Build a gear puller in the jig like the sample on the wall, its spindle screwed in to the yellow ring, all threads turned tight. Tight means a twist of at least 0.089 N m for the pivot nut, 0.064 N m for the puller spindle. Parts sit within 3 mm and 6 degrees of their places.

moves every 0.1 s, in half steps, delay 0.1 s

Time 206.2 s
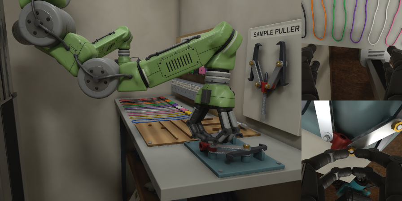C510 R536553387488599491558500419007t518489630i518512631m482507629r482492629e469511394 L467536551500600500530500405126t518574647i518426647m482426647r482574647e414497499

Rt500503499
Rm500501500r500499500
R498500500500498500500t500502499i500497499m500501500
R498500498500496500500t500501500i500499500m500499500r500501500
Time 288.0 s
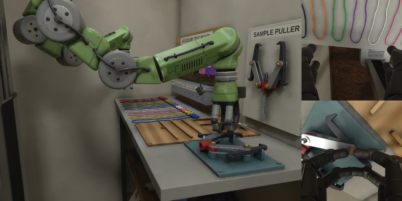C510 R556555412505600496555500583007t519488631i518511632m482506629r482494630e478508402 L467536551500600500530500405126t518574647i518426647m482426647r482574647e414497499

R496498498t500498500i500502500m500501500r500499500
R496496500500500498500t500497500i500503500m500502499r500498499
R487486511502494498500t500495500i500506500m500507500r500493500
R473480529502484498500i500506499m500510500r500490500
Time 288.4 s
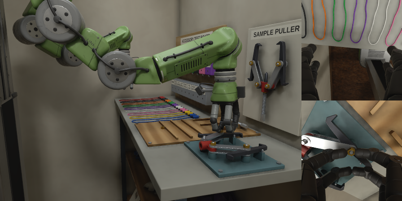C510 R555554413506600497554500584014t519484631i518515632m482509629r482491630e477508403 L467536551500600500530500405126t518574647i518426647m482426647r482574647e414497499

R449484553500470496500i500504499m500508501
R427496577499460494500m500505501
R416504589499454494500r500498501
R416506591501452494500
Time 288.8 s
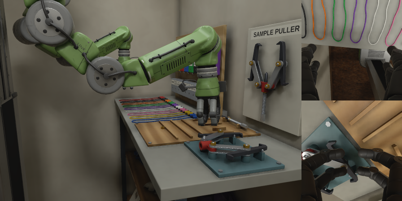C510 R542552427511599498531498595021t519481631i518518631m482517630r482483630e465513405 L467536551500600500530500405126t518574647i518426647m482426647r482574647e414497499

R416508591499452494500
R416508589499452494500
R418508586499452494500
R422510584499456494500
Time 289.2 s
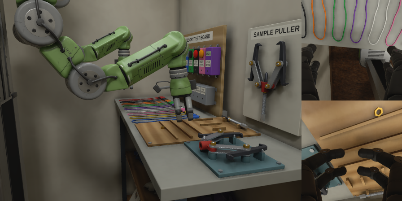C510 R525554446516599502497499600021t519481631i518518631m482517630r482482631e453516407 L467536551500600500530500405126t518574647i518426647m482426647r482574647e414497499

R438520566500466496500
R458528542500476498500
R478522520t500501500
hold
